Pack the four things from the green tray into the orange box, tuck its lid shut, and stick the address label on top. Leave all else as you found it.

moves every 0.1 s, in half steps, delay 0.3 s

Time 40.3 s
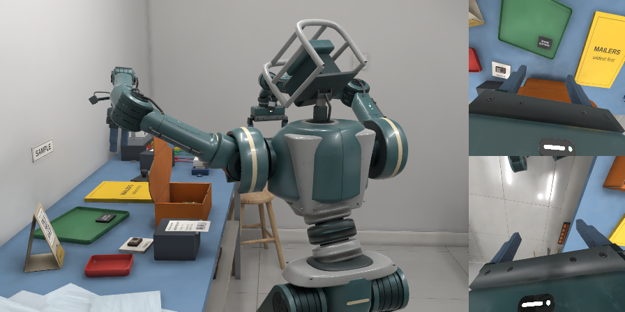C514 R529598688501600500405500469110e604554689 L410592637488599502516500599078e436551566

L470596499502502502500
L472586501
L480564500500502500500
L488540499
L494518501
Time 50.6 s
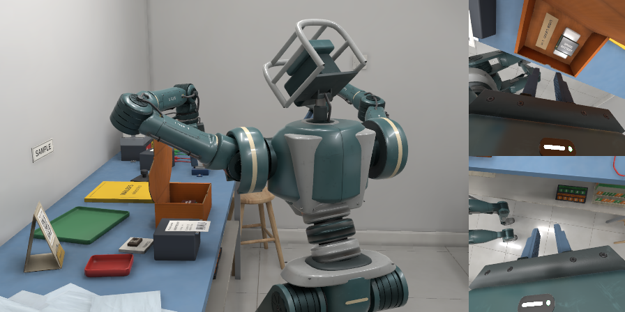C514 R569598755447583483469500595029e620569694 L469601636511599504488498599030e437551564

B498488540
B498486547
B498484554
B498482561
B498481566
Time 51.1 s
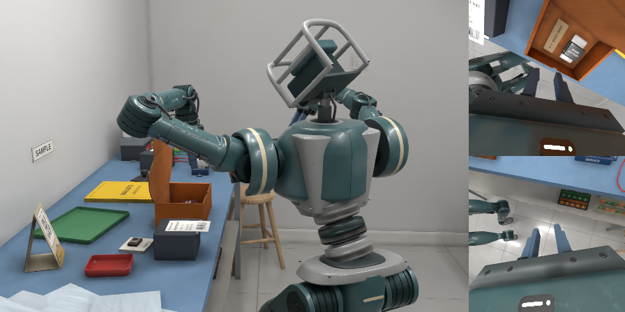C514 R556598756449583477459500591029e613569701 L469601627511599505477498597030e445551552

B498480570
B498478575
B498477578
B498476579
B498476581
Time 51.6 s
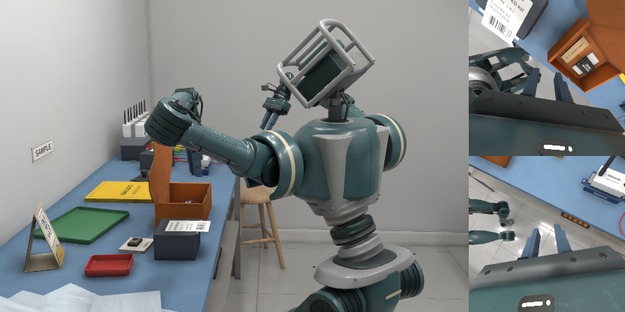C514 R527598753456583466439500579029e595569712 L473601606509599507455498589030e466551528

B498476581
B498476581
B498477579
B498478576
B498479572
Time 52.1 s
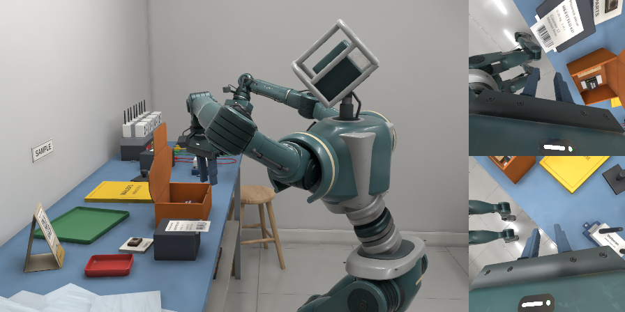C514 R491598738468583454418500557029e568569721 L484601583507599510430498571030e502551506

B498479569
R500500500 B498481565
B498483559
B498485553
B499486545
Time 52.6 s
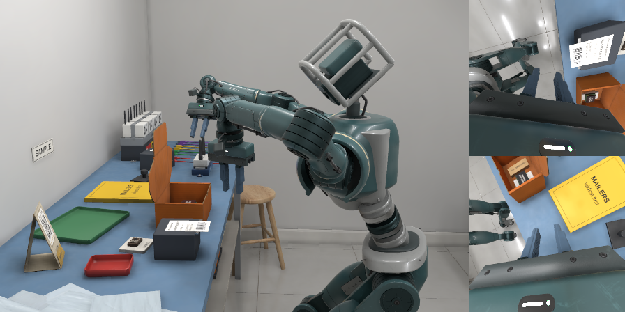C514 R463598716483583447405500531029e542569721 L501601565504599511412498548030e540551496

B499488538
B499491531
B499494523
B499496514
B499498506
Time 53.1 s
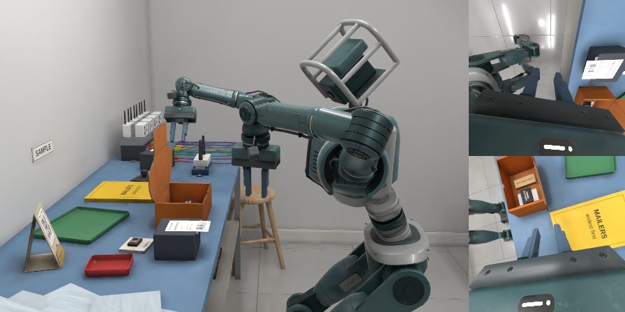C514 R448598697493583444401500512029e525569717 L515601556501599512405498531030e567551496

hold
hold
hold
hold
hold
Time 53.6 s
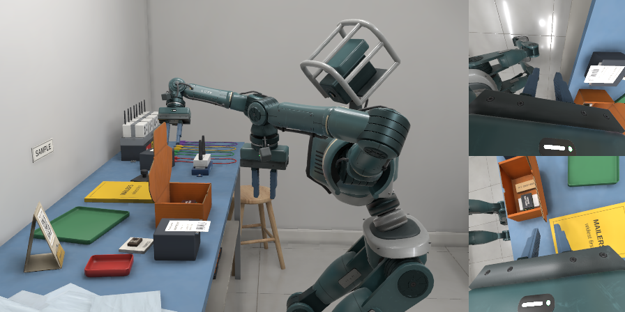C514 R446598691496583444400500507029e521569715 L519601554501599512403498526030e573551497

L498500498
L493496495502496502500
L485492491506494503500
L476488484511490507500
L470486479515486509500
L463484473519484508500
L459484466521484508500
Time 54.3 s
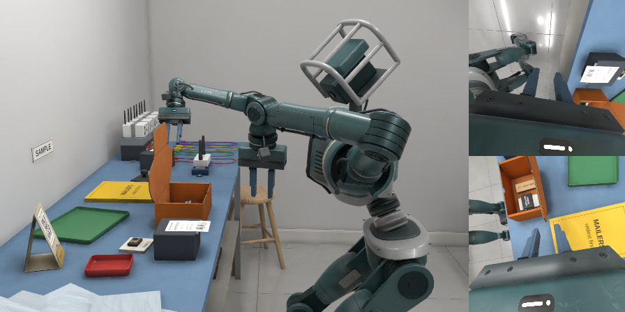C514 R446598691496583444400500507029e521569715 L516600552499599515403495523030e574552496

L454486460523482510500e504558482
L448490457525480510500
L443496455529480507500
L441506455531480505500
L438514462530482503500e465584495
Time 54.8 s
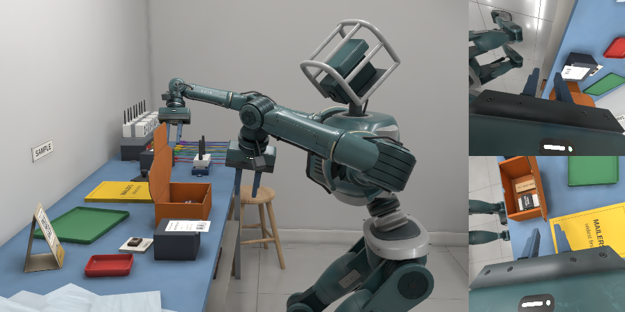C514 R446598691496583444400500507029e521569715 L505596543487593534401484505030e575566491

L431520472530486501500e454582502
L426530483530490497500e441578512
L422536499528494495500e428574523
L417538518524496494500e419566532
L417538536521500492500e411550541
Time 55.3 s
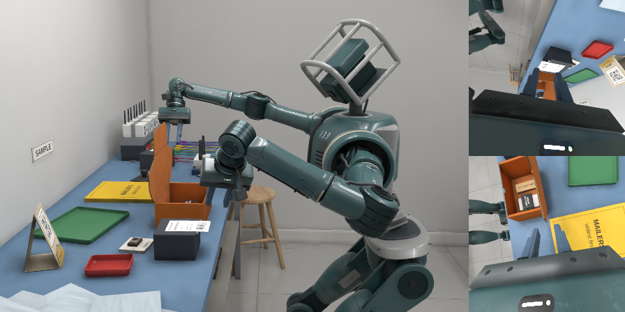C514 R446598691496583444400500507029e521569716 L488599533478579557403484484030e567588489

L417534556517506490500e404536551
L419528574511510489500e401518560
L422520588503512490500e400502568
L429510597497512490500e403490576
L437502602493514491500e411476581
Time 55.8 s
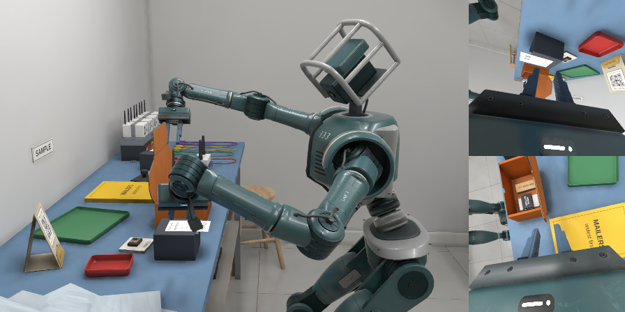C514 R446598691496583444400500507029e521569716 L465609543486567572401496484030e544604499

L448494603487514493500e421464582
L458484603484514496500e432454583
L465478596480514498500e444444582
L472474585478512500500
L477470577476508502500
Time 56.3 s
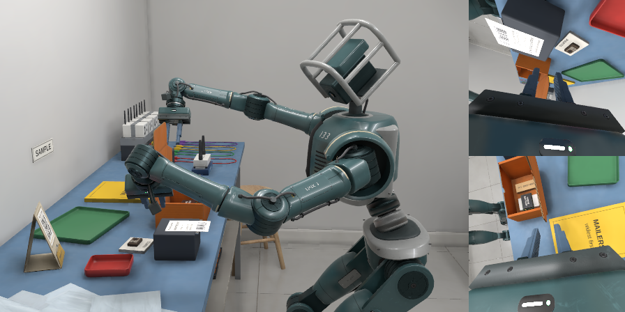C514 R446598691496583444400500507029e521569716 L448610571502573569400505498030e518600520

L482468566476506504500
L489466553476506506500
L492468545478504506500e491448553
L493470537480502506500
L495472527482500506500
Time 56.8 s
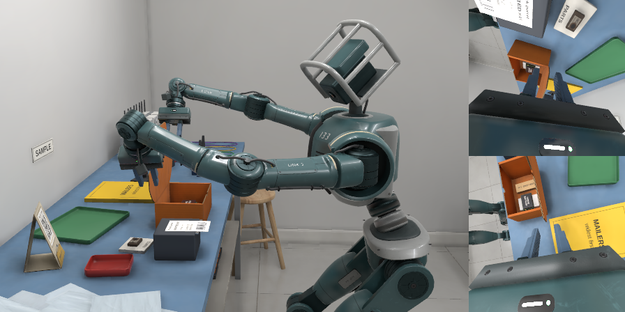C514 R446598691496583444400500507029e521569715 L441602593507586550400505506030e505584543

L498478520486500505500
L499484514492500503500
L499490508496500502500
hold
hold
